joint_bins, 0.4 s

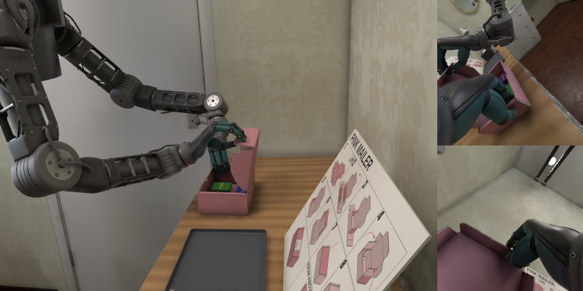R joints 8 21 -50 88 -100 -71 113, 551 -152 1016, 93 -28 -24, 23 -8 97, 0, tips 16 43 122, 23 55 125, 4 55 123, -13 55 122. L joints 37 15 -49 66 72 -70 -91, 525 18 876, 18 -8 -98, 39 92 0, 9, tips 16 -36 123, 21 -60 124, 4 -61 124, -12 -62 122. Torso joints 657. Base. Camera 305 -1058 1283, 19 94 -28, 97 -22 -7

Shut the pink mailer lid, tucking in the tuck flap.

128 128 128 128 128 128 128 0 128 128 128 128 128 128 128 128 128 128 128 128 130 135 132 147 128 120 146 68 128 137 129 128 123 129 128 124 129 128 123 128 128 128 128 128
